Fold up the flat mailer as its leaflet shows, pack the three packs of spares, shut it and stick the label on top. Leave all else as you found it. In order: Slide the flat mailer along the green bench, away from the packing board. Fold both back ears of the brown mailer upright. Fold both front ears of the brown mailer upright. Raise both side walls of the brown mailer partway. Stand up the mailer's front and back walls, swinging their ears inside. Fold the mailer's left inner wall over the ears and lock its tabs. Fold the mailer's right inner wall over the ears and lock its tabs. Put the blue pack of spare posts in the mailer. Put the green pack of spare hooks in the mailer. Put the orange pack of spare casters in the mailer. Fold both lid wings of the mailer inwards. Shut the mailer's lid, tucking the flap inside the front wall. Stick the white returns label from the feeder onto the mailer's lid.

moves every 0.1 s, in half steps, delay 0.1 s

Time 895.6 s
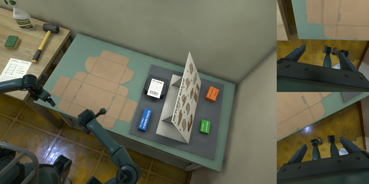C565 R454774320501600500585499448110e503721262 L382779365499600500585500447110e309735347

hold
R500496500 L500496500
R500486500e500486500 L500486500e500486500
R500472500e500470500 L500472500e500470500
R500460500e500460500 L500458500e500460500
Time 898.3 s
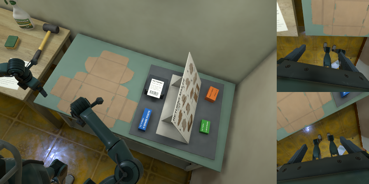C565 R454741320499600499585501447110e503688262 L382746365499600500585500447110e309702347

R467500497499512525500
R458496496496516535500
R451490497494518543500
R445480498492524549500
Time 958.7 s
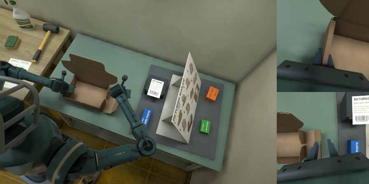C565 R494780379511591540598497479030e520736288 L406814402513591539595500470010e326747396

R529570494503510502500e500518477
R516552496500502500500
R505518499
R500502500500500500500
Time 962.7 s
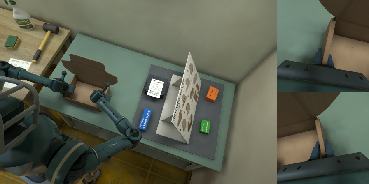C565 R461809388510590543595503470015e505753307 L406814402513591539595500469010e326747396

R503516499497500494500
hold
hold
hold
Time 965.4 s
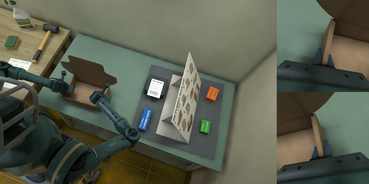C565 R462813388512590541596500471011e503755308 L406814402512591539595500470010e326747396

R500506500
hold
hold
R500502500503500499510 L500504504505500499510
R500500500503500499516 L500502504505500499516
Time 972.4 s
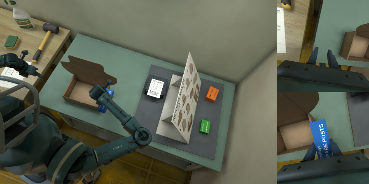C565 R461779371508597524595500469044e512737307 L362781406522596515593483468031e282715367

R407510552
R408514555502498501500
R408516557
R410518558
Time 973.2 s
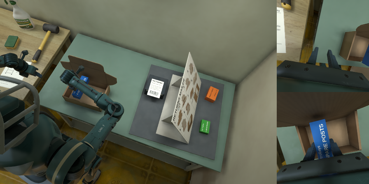C565 R423785394508597524595500470044e483741335 L362781406522596515593483468031e282715367

R461534526
R484548511
R495560504
R500568500
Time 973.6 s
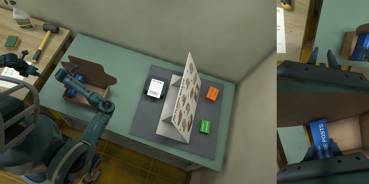C565 R415796399507597525595500470044e471745338 L362781406522596515593483468031e282715367

R500572500
R501560498
R501544498500500500508e493512496
R500522500
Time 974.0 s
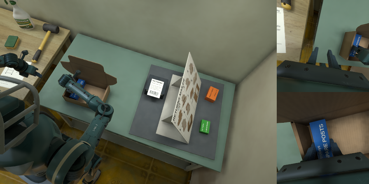C565 R415809399508597525595500470047e469750336 L362781406522596515593483468031e282714367

R500506500
hold
R500500500
hold
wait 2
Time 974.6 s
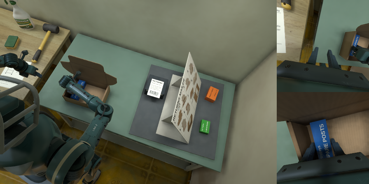C565 R415810399507597525595500470052e469750336 L362781406522596515593483468031e282714367

R500464500
R500426500
R502410501
R502420501
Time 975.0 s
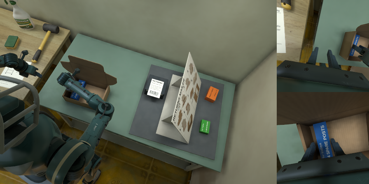C565 R415797399507597525595501470052e471745338 L362781406522596515593483468031e282714367

R500452500
R500484500
hold
hold
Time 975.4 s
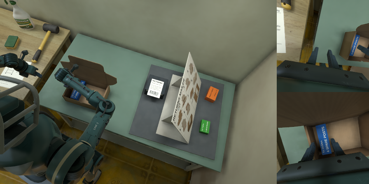C565 R415791399507597525595500470052e472743339 L362781406522596515593483468031e282714367

hold
B500497501
B500492503
B500486506
B500480508
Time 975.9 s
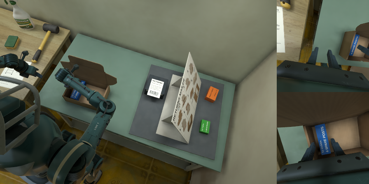C565 R417791397507597525596500471052e474743338 L364781404522596515593483468031e284714365

B501475510
B501471512
R500500500 B501469513
B501466514
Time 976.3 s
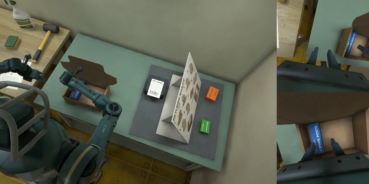C565 R424791392506597525597500474052e483743335 L370781397522596516594483472031e292714355

B502465515
B502464515
B501465514
B501467514
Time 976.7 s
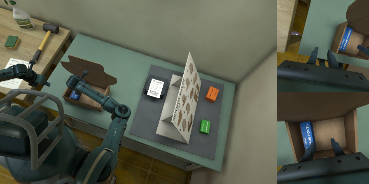C565 R433791387505597525598500479052e494743332 L379781389521596517596483476031e303714344

B501470513
B501473511
B501477510
B501482508
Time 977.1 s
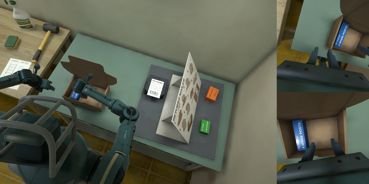C565 R440791383504597526598500482052e501743330 L386781384520596517596483479031e310714336

B501487505
B500493503
hold
hold
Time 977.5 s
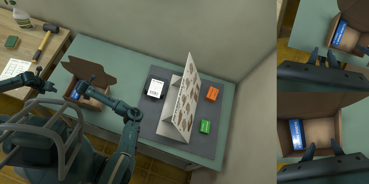C565 R442791381504597526599500483052e506743329 L389781381520596518597483480031e314714332

hold
hold
hold
hold
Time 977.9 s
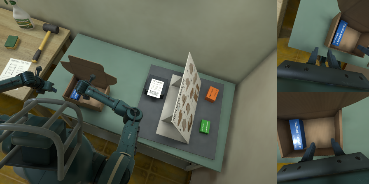C565 R442791381504597526599500483052e506743329 L388781381520596518597483480031e314714332

R531464499500504500504
R563428500500506500507
R576414501500506500500
R572416500500506500511
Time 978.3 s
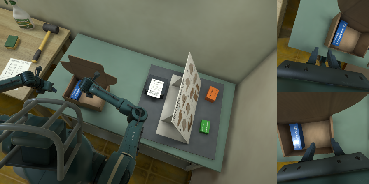C565 R451781381505597526598501480052e511740329 L388781381520596518597483480031e314714332

R572416500500508500500
R574416500501508498510e552448491
R577420499499506497500e556434487
R580424498498506499500e558430481
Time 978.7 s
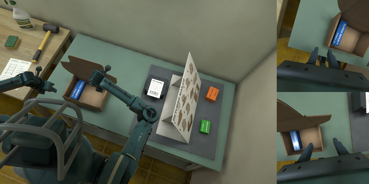C565 R467762381506596526597500475067e523731327 L388781381520596518597483480031e314714332

R582432499500506500500e557440473
R584436499500504500503e559440467
R588442496500504500500e556452461
R593446496e553468457
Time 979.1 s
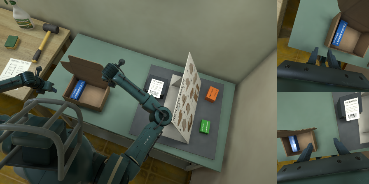C565 R488746381507596526596500472070e539714319 L388781381520596518597483480031e314714332

R597454497e549480457
R600458496e544482456
R603462495501500498500
R604466494
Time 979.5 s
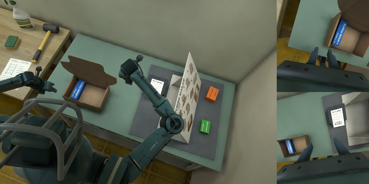C565 R507738380507596526596500471070e547711312 L388781381520596517597483480031e314714332

R605464495
R605466495
R605466495501500498500
R605466495
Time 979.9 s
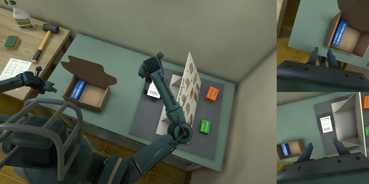C565 R530730379508596526596500471070e554709303 L388781381520596518597483480031e314714332

R604468494
R602472493e512482475
R599482489501500498500e513486473
R594490486e512494475
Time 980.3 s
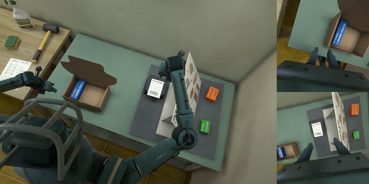C565 R552723377508596527596500472070e558706297 L388781381520596518597483480031e314714332

R590504481e513500473
R586516476500500500500
R582530471
R577542468
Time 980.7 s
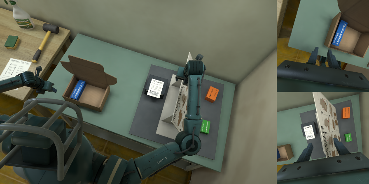C565 R574726372508596527596500472070e562707289 L388781381520596518597483480031e314714332

R571556463
R566564458
R564572454500500500500
R562576453
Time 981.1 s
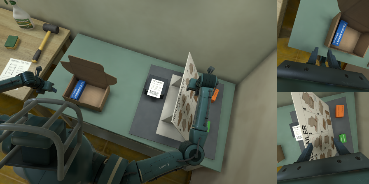C565 R588738364508596527596500472070e565712283 L388781381520596518597483480031e314714332

R562578453
R562578453497500501500
R561580455
R559582456
